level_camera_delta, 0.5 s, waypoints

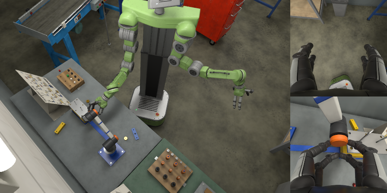R -350 1368 654, -62 62 -47, -72 -21 67, 39, tips 18 -26 147, 18 29 146, -18 7 141, -18 -7 141. L 766 1244 713, 42 87 -27, -61 5 -79, 126, tips 18 74 147, 18 -74 147, -18 -74 147, -18 74 147. Base. Camera 1505, 3 86 51, 100 -4 0

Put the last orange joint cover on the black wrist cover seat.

R494500494500501500485t501515496i501477493m500499500r500501500 L500500499501501500500i500500500 B500500500
